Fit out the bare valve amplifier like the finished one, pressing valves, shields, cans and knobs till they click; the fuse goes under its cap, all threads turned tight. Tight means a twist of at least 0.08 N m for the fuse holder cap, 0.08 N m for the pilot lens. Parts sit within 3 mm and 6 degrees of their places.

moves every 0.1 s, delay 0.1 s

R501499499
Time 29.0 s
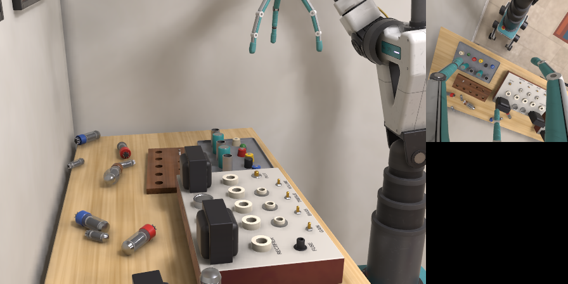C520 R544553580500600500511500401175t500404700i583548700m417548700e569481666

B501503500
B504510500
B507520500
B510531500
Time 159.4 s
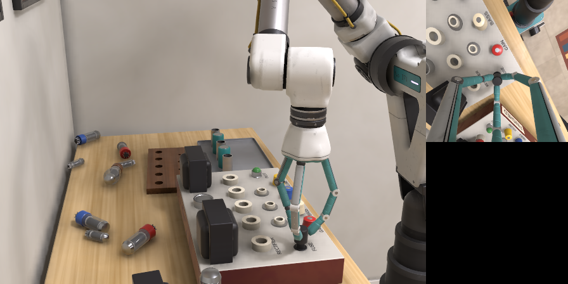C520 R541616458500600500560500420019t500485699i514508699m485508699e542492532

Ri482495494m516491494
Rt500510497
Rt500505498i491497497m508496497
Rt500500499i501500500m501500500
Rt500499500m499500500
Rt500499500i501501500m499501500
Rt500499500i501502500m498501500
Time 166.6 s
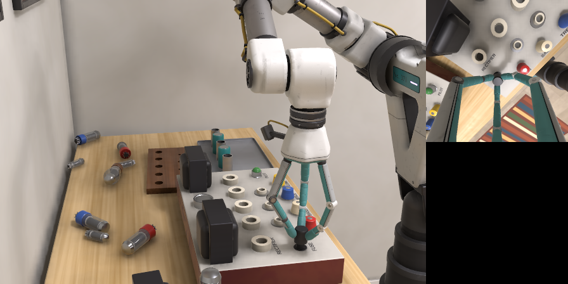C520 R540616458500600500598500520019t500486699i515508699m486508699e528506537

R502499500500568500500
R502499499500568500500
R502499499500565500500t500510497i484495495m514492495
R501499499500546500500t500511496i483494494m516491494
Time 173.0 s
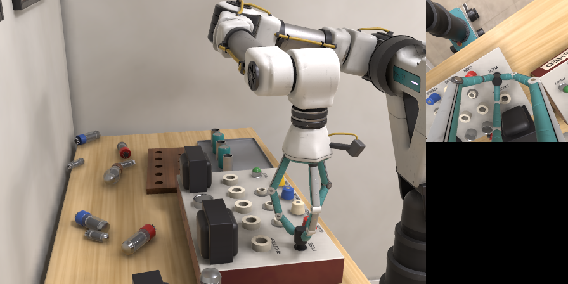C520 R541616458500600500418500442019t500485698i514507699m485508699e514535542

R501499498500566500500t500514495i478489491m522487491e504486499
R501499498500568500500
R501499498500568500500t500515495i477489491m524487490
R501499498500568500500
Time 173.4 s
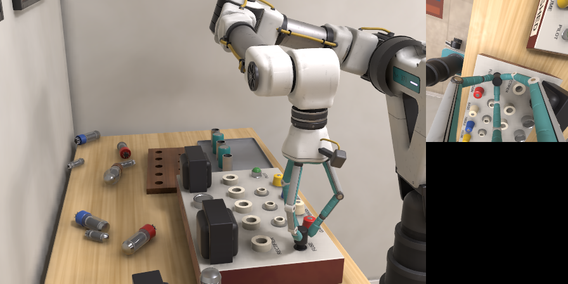C520 R541616457500600500401500516019t500486698i513508699m485508699e515531541

R501499498500568500500e505485500
R501499498500568500500
R501499499500568500500e507480501
R501499499499568500500
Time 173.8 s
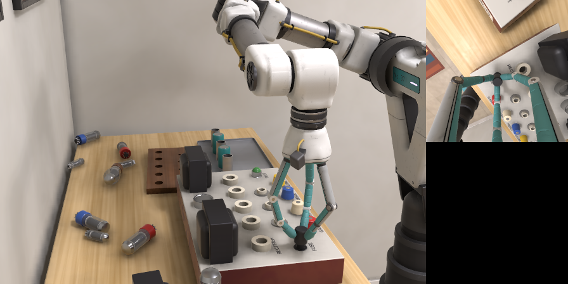C520 R541616457500600500444500583018t500486698i514508699m486509699e517526541

R501499499500568500500
R501499499500568500500
R501499499500568500500e510480499
R501499499500568500500t500514495i476490490m523485490
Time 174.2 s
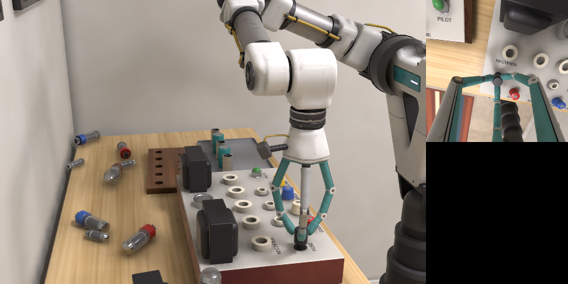C520 R541616457500600500522500597018t500486698i514508699m486509699e520519540

R501499499500568500500
R501499499500568500500
R501499499500568500500e516476495
R501499499500568500500
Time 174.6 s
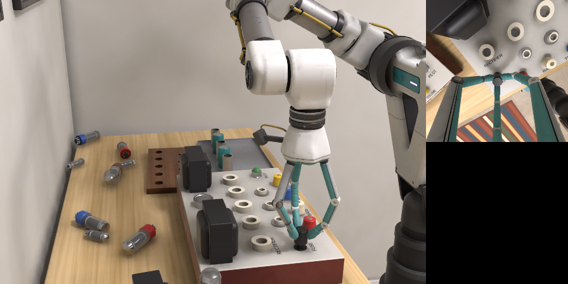C520 R540616458500600500586500550018t500486698i514508699m486509699e524511539

R501499499500569500500i475491490
R501499499500568501500
R501499499500568501500
R502499499500568500500i473494490m521484490
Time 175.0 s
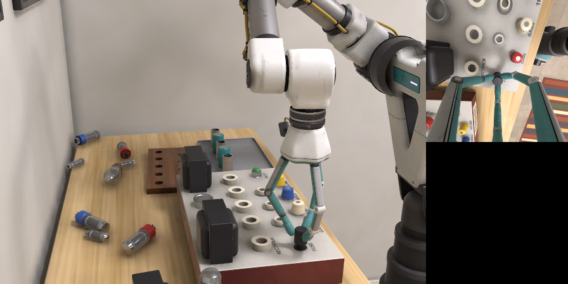C520 R540616458500600500598500481019t500486698i515506699m487510699e531503536

R502499499500565500500i472494490m518482491
R501498499500546500500i471498490m515479491
R501498499500524500500i471500491m514477491
Ri470503491m513474491
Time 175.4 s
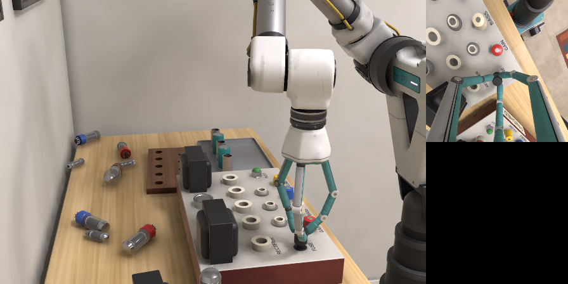C520 R541617458500600500560500420018t500485698i515502699m491514699e539495533

Ri470505491m512472491
Rt501515495m511471490
Rt501515495m511470490
Rt500508498i487499496m508489496
R501499498t500501500i500500501m501500500
Rt500499500i501501500m499500500
Rt500499500i500502500m498500500
Rt500498499i500503499m497500500
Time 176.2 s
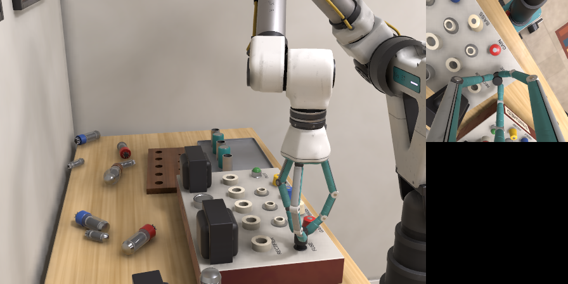C520 R541616458500600500554500416022t500483699i518501699m491515699e539495533

Rt500498499i501503499m497501500
R501500500t500491500i507509500m490502500
Rt500491501i507510501m489500501
Rt500494501i504508501m491498501
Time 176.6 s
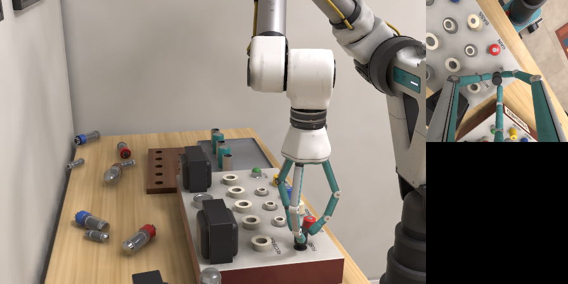C520 R541616458500600500554500416029t500479698i520505699m487516699e539495533

Rm495498500
hold
Rm499499500
hold
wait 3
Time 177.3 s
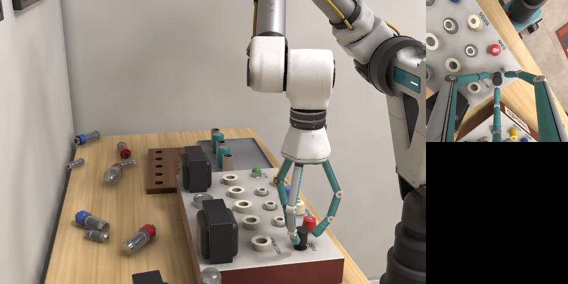C520 R541617458500600500554500416041t500473699i524513700m477514699e539495533

Re496503501
Re486512506
Re476522510
Re471529512
Re470533512
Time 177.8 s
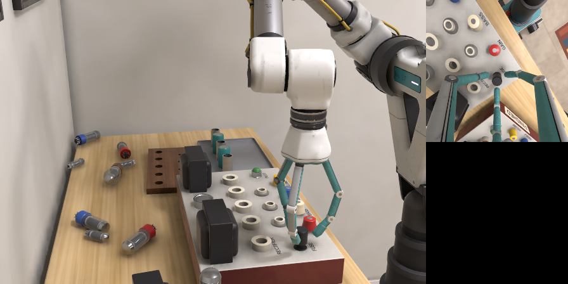C520 R541617458500600500554500416041t500473699i524513700m477514699e535498534

Re472533512
Re480526507
hold
hold
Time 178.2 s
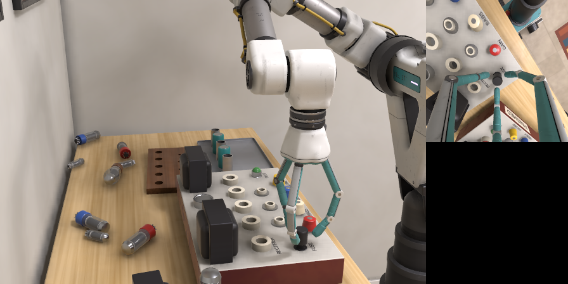C520 R541617458500600500554500416041t500473699i524513700m477514699e526508538

hold
hold
R501494499t500499500i501501500m499501500
R501487500
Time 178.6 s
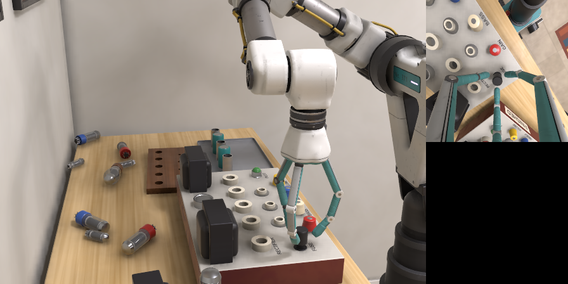C520 R541617458500600500554500416041t500473699i524513700m477514699e525509538

R500475505
R498466514t500499500m499500500
R493466534500499500500
R488472553
